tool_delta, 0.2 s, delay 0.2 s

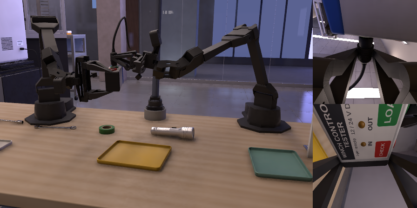R -151 161 918, 93 3 -37, -1 -99 -11, 65. L -134 86 972, -97 -20 14, -16 10 -98, 23. Camera 395, 0 25 97, 100 -1 0

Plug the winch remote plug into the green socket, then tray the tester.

R500500500500500500495 L507500499500500500490
